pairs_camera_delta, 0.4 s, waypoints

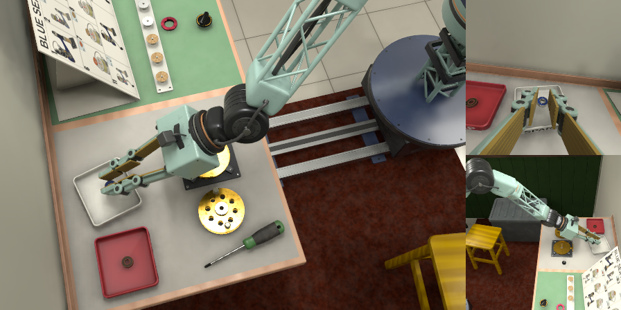R -257 56 1040, -83 40 39, -25 -89 38, 23. Camera 1050, 3 -39 -92

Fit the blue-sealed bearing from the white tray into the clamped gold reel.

position x=+71 y=-39 z=-16 rotation rx=+0.2 ry=+0.4 rz=+0.0 grip=-23
